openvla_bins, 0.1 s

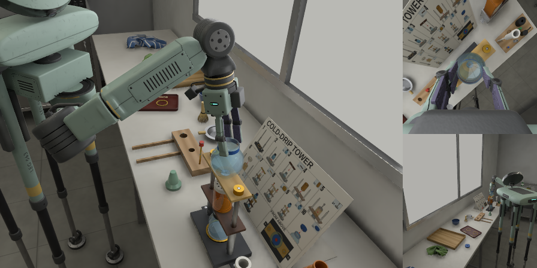R 63 19 744, 16 86 49, -41 51 -76, 51. Base. Camera 785, 4 -82 -57

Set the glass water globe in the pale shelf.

128 128 128 128 128 129 136 128 128 128
